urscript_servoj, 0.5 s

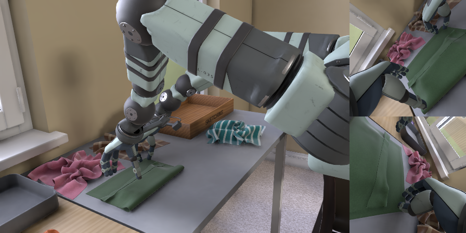R joints 98 9 39 57 10 -20 -66, 651 -58 758, 1 -2 -100, 65 76 -1, 14, tips 13 26 104, 18 53 105, 3 53 105, -10 53 102. L joints 122 13 36 99 37 6 -8, 558 124 816, -11 1 -99, -99 0 11, 77, tips 12 6 105, 18 -85 106, 3 -84 106, -11 -84 103. Torso joints 645. Base. Camera 13 657 1223, 55 -77 -33, -82 -57 -4
servoj([1.7033, 0.1581, 0.6873, 0.9901, 0.1749, -0.3492, -1.1514]) # right
rq_move(210) # right
set_thumb([0.013, 0.026, 0.104]) # right
set_index([0.018, 0.053, 0.105]) # right
set_middle([0.003, 0.053, 0.105]) # right
set_ring([-0.010, 0.053, 0.102]) # right
servoj([2.1256, 0.2299, 0.6256, 1.7209, 0.6412, 0.1075, -0.1427]) # left
rq_move(10) # left
set_thumb([0.012, 0.006, 0.105]) # left
set_index([0.018, -0.085, 0.106]) # left
set_middle([0.003, -0.084, 0.106]) # left
set_ring([-0.011, -0.084, 0.103]) # left
set_torso([0.645])
set_base([0.000, 0.000, 0.0000])

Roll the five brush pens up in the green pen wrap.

servoj([1.7020, 0.1612, 0.6864, 1.0036, 0.1721, -0.3364, -1.1513]) # right
rq_move(209) # right
set_ring([-0.010, 0.054, 0.102]) # right
servoj([2.0367, 0.0631, 0.6975, 1.7448, 0.7234, 0.3404, 0.0534]) # left
rq_move(0) # left
set_thumb([0.012, 0.009, 0.104]) # left
set_index([0.018, -0.088, 0.105]) # left
set_middle([0.003, -0.088, 0.105]) # left
set_ring([-0.011, -0.089, 0.103]) # left
set_base([0.000, 0.000, 0.0002])
